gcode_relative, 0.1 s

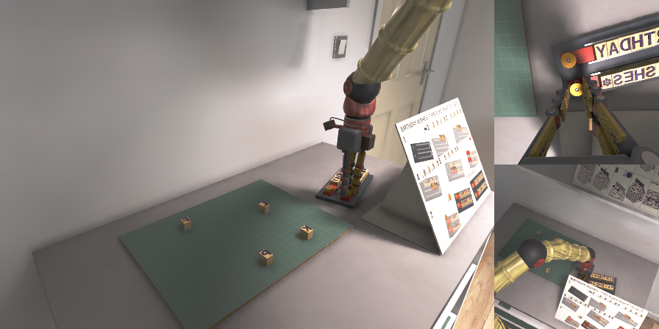R 560 -394 49, 0 0 -100, -12 -99 0, 22. Base. Camera 307 345 445, 59 -70 -40, -77 -64 -1

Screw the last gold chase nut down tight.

G91 G1 X0.5 Y0.3 Z-0.2 A0.0 B0.0 C0.0 S37.4
